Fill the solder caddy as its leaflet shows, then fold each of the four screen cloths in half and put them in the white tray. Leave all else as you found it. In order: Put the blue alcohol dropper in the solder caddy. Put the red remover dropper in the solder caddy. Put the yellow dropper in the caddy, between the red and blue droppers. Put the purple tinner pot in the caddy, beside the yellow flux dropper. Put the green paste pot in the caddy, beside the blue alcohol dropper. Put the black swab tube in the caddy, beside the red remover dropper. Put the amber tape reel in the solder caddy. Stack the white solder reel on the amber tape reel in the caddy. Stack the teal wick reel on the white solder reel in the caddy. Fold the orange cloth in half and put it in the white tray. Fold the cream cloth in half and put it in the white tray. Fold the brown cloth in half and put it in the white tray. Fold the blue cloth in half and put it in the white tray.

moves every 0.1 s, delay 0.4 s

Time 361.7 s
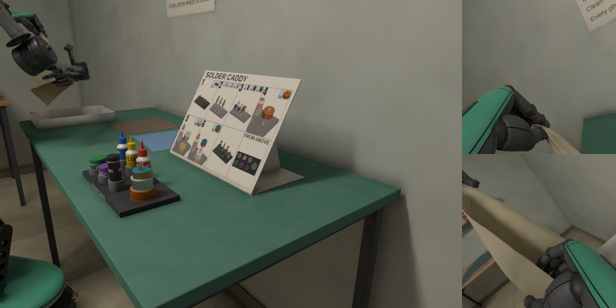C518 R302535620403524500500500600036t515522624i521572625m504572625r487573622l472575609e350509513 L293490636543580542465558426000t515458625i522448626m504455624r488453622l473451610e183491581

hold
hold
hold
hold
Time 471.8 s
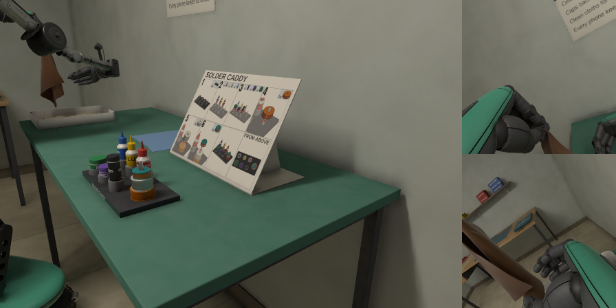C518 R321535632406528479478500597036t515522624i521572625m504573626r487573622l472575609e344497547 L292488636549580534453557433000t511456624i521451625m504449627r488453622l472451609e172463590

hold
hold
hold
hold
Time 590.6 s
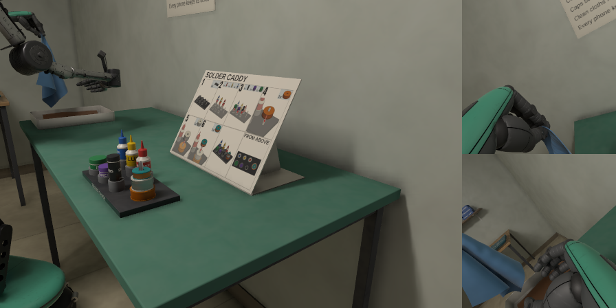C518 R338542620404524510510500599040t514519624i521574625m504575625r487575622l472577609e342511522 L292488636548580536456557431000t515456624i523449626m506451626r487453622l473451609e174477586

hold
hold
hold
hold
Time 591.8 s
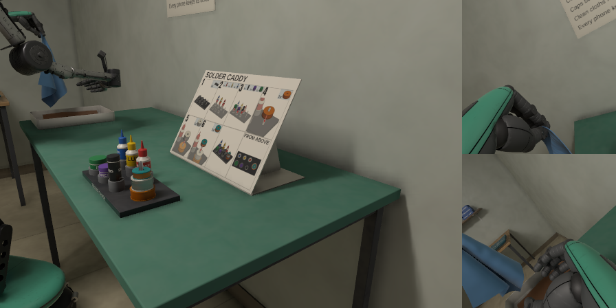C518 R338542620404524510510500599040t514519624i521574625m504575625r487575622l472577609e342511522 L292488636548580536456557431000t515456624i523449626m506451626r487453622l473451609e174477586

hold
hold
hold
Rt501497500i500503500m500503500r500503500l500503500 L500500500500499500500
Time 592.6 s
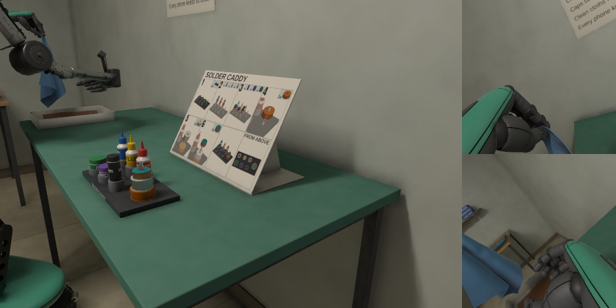C518 R338542620404524510510500599041t515519624i521575625m504575625r487575622l472577609e342511522 L291488636548580536456557431000t515456624i523449626m506451626r487453622l473451609e174477586

R494496498500507499500 L502499501500491500500
R493496498500508499500 L503499502501489500500
R493495498500508500500 L502500502501488501500
R492496498500508500500 L502500502500488501500
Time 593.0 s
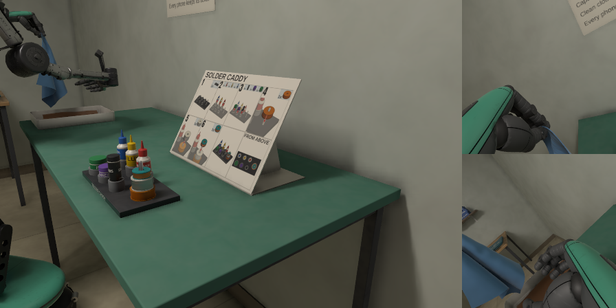C518 R337541620404526514515501599045t515517624i521577625m504578625r487578622l472579609e341513519 L292488636546580539461557428000t515456624i523449626m506451626r487453622l473451609e176478586

R493496498499508499500 L503500502500489500500
R493496498499508499500 L503500502500489500500e519504505
R492495498500508499500e494503482 L503500502500488500500
R492496498500508499500e497502481 L503499502500488501500
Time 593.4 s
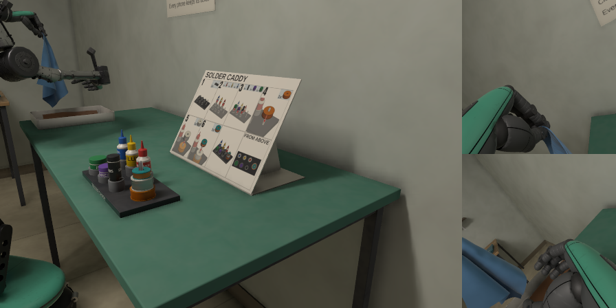C518 R334539619407527526527501596046t515517624i521577625m504578625r487578622l472579609e335516510 L292488637537580546474557422000t514456624i523449626m506451626r487453622l473451609e184483587

R492495498500508499500e497500482 L503499502500488501500
R492497498499508500500e497500483 L503500502500489500500
R493496498499509500500e497500483 L502499502501489500500
R492496498500508499500e497500484 L502500502501488501500
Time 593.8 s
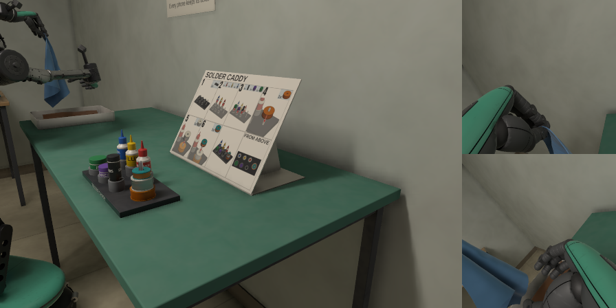C518 R331538619412529537539501592046t515517624i521577625m504578625r487578622l472579609e332518502 L293488639529580552488557419000t514456624i523449626m506451626r487453622l473451609e193484589

R492495498500508499500e497499485 L503500502500488500500
R492496498500508499500e497499486 L503499502500488500500
R492496498500508499500e496499487 L503499502500488501500
R492496499499508499500e494500489 L503500503500488501500
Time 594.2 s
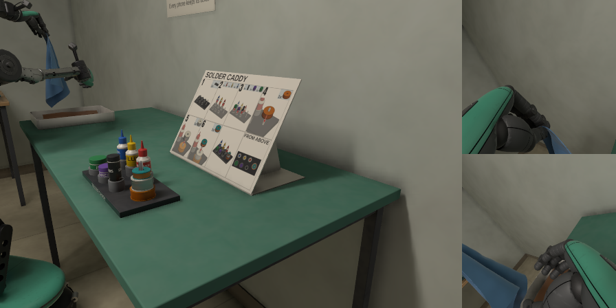C518 R328536619417531546549501587046t515517624i521577625m504578625r487578622l472579609e331518497 L294488640521580556500557418000t515456624i523449626m506451626r487453622l473451609e199485590

R492495499499508499500e491500490 L503500503500489500500
R492496498500508499500e487500492 L502500502500489500500
R493495498500508499500e484501493 L502499502500490500500
R494496499500506500500e485501495 L502499502500491500500
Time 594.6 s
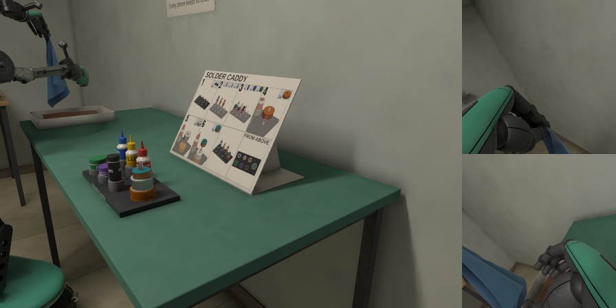C518 R325535619424533557560501580046t515517624i521577625m504578625r487578622l472579609e329517490 L295488641509580559516557420000t515456624i523449626m506451626r487453622l473451609e211486590

R495498500500505500500e488501497 L501500502500493500500
R497499500e493500498 L501500501500495500500
R499499499500502499500e498500498
hold
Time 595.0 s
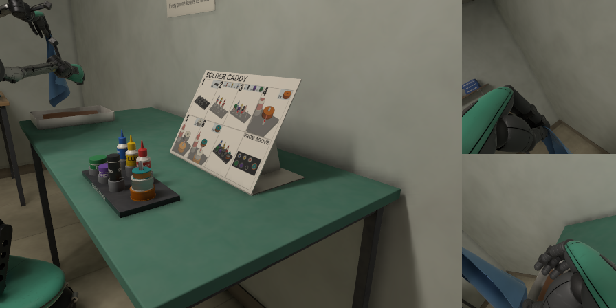C518 R322533618431534564568500573046t515517624i521577625m504578625r487578622l472579609e324517487 L295488642502580560526557422000t514456624i523449626m506451626r487453622l473451609e217485590

R499499500500500500500 L500500500
hold
hold
hold
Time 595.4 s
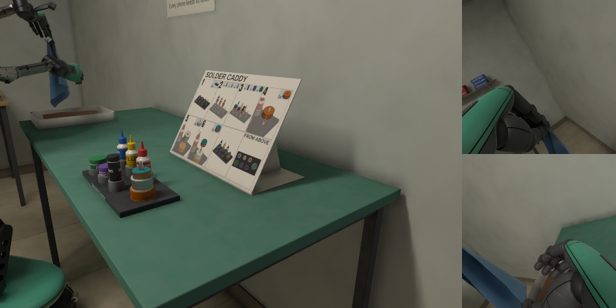C518 R321533618434535567571500570046t515517624i521577625m504578625r487578622l472579609e321518486 L296489642498580560531557424000t514456624i523449626m506451626r487453622l473451609e221485589

hold
hold
L500499500
hold
hold
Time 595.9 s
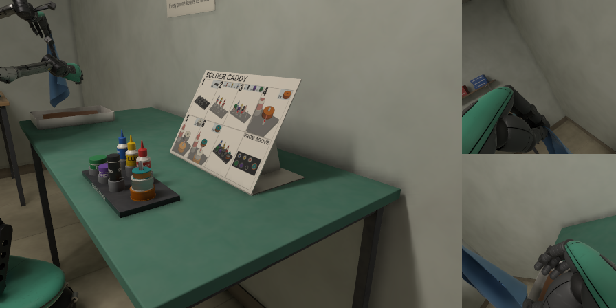C518 R321533618434534566571500571046t515517624i521577625m504578625r487578622l472579609e321518486 L296489642498580560531557424000t514456624i523449626m506451626r487453622l473451609e221485589

hold
hold
hold
hold
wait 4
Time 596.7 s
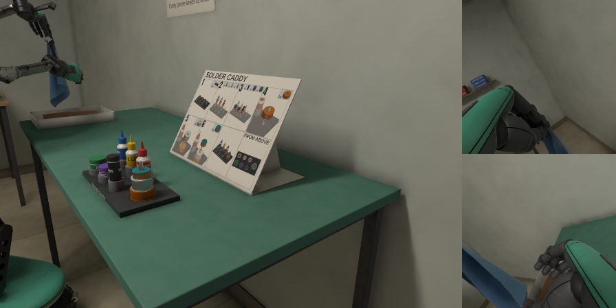C518 R321533618434534566571500571046t515517624i521577625m504578625r487578622l472579609e321518486 L296488642498580560531557424000t514456624i523449626m506451626r487453622l473451609e221485589

hold
hold
hold
L500500500500499500500
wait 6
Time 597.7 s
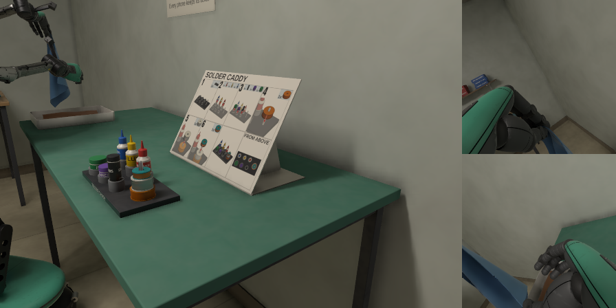C518 R321533618434534566571500571046t515517624i521577625m504578625r487578622l472579609e321518486 L296488642498580560531557424000t514456624i523449626m506451626r487453622l473451609e222485589

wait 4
Re504499499
R500500500e519497497
Re533494496
Re536492497
R500500499e533491499
Re530491500
Re527491501
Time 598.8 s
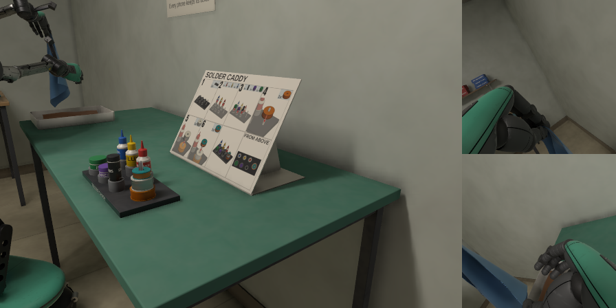C518 R321533618434535567571500571046t515517624i521577625m504578625r487578622l472579609e328516485 L296488642498580560531557424000t514456624i523449626m506451626r487453622l473451609e222485589

R499500500e524491503
Re522491503
Re520491503
Re519491504
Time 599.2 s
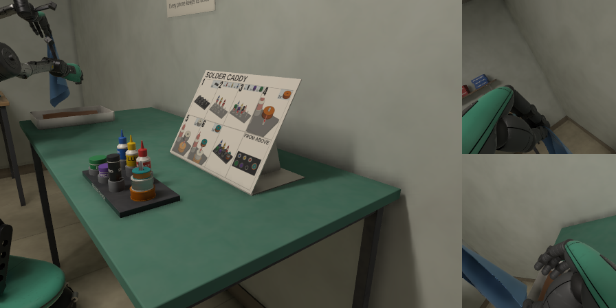C518 R321533618434535567571500571046t515517624i521577625m504578625r487578622l472579609e338514485 L296488642498580560531557424000t514456624i523449626m506451626r487453622l473451609e222485589

Re519491504
R500500499e518491505
R500500499499500501500t500503500i500498500m500497500r500497500l500497500e516491505
R499500500t500505500m500499500e508495503
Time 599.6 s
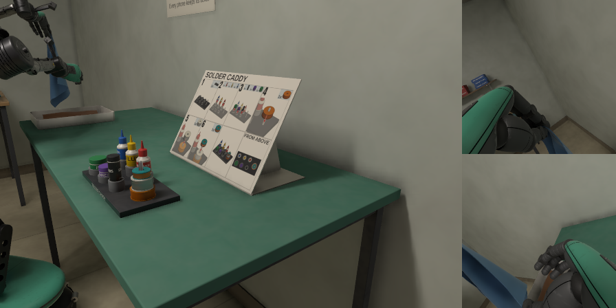C518 R321533618434535567571499571046t515517624i521577625m504578625r487578622l472579609e347510486 L296488642498580560531557424000t514456624i523449626m506451626r487453622l473451609e222485589

R498500500500501500500t500512498i500494499m500497499l500498500e499500500
R496501499500503500500t500503500i500499500m500499500e491506497
R494501499500504500500t500497500m500499500e484509496
R491502499500506500500e477512495
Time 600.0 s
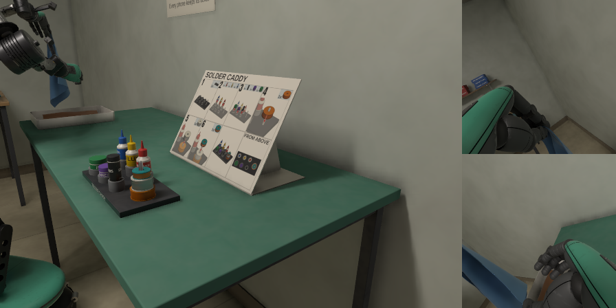C518 R321533618434535566571500571042t515519625i521576625m504576625r487576622l472577609e355506488 L296488642498580560531557424000t514456624i523449626m506451626r487453622l473451609e222485589

R489502500501507500500
R488505502500508500500
R487506505500508500500
R486506509500506500500
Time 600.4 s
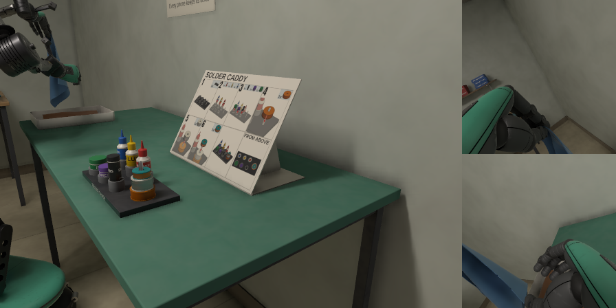C518 R319533618438535570575500566039t515521624i521574625m504575625r487575622l472577609e349509487 L296488642498580560531557424000t514456624i523449626m506451626r487453622l473451609e222485589

R486507512500504500500
R488507515
R490506516
R494504514
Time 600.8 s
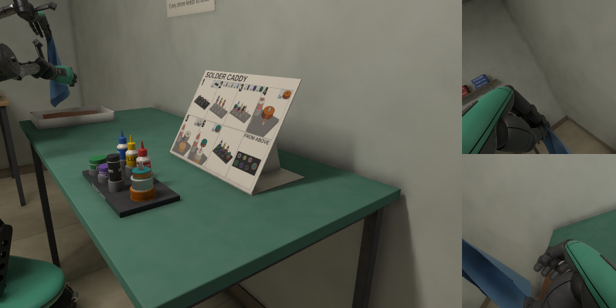C518 R314536620445534576581500559040t515519624i521574625m504575625r487575622l472577609e337514486 L296488642498580560531557424000t514456624i523449626m506451626r487453622l473451609e222485589

R496503511
R498503507
R499501505
hold
